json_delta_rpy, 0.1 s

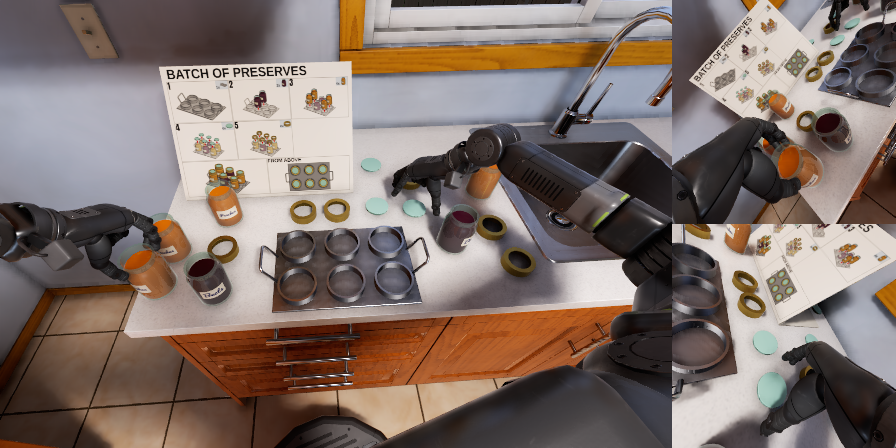R 490 -385 34, 0 0 -100, 87 50 0, 95, tips 15 -8 124, 24 101 126, 6 102 125, -10 40 67, -22 39 60. L 456 186 128, 0 0 -100, -76 65 0, 49, tips 15 -14 124, 24 -79 126, 6 -78 125, -10 -40 61, -21 -40 55. Base. Head -20 50. Camera 65 -27 565, 60 -22 -76, -34 -94 0

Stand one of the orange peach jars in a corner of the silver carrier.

{"right": {"position": {"x": -0.5, "y": 0.1, "z": 0.3}}, "left": {"position": {"x": -0.6, "y": -7.0, "z": 21.1}, "rotation": {"roll": 0.0, "pitch": 0.2, "yaw": -0.7}, "grip": 0.36, "ring": {"ring_x": 0.1, "ring_y": -0.9, "ring_z": -1.4}, "little": {"little_x": 0.1, "little_y": -0.1, "little_z": -1.2}}}
